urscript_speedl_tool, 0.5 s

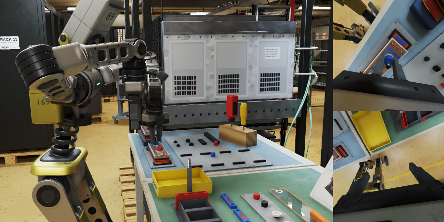R -94 194 944, 0 100 0, 3 0 -100, 110. L -53 370 1365, 0 100 0, 79 0 61, 24. Base. Camera 424, 0 17 98, 100 2 0

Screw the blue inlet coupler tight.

speedl(in_tool([0.000, 0.000, 0.000, 0.00, 0.00, 0.00]), a=5) # right
rq_move(0) # right
speedl(in_tool([0.000, 0.001, 0.000, 0.01, 0.01, 0.55]), a=5) # left
rq_move(218) # left
set_base([0.000, 0.000, 0.000])
